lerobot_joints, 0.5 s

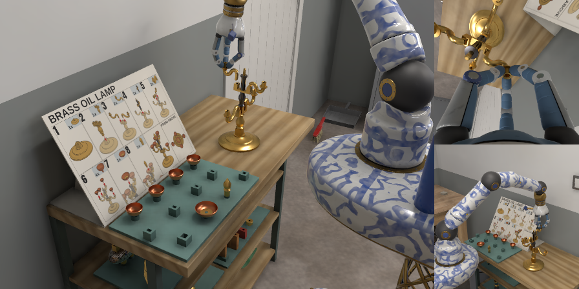R joints 31 39 28 78 -16 61 -9, 612 -116 262, 12 3 -99, 99 11 12, 10, tips 0 -12 147, 12 7 146, -12 7 147. Torso joints 541. Base. Camera -131 945 712, 51 -70 -49, -80 -59 1
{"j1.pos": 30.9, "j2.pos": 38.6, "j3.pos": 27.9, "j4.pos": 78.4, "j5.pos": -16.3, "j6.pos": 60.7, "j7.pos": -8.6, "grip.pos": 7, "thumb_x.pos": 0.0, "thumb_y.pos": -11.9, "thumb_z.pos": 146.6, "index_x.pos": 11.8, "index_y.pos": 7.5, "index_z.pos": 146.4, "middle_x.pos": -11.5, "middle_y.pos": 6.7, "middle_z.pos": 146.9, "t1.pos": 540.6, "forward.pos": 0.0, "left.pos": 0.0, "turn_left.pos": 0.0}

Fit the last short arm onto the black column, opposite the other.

{"j1.pos": 30.5, "j2.pos": 39.3, "j3.pos": 27.7, "j4.pos": 78.9, "j5.pos": -17.2, "j6.pos": 59.8, "j7.pos": -9.4, "grip.pos": 0, "thumb_x.pos": 0.0, "thumb_y.pos": 1.2, "thumb_z.pos": 140.2, "index_x.pos": -7.9, "index_y.pos": -3.0, "index_z.pos": 133.4, "middle_x.pos": 9.5, "middle_y.pos": -3.3, "middle_z.pos": 132.9, "t1.pos": 540.6, "forward.pos": 0.1, "left.pos": 0.0, "turn_left.pos": 0.0}
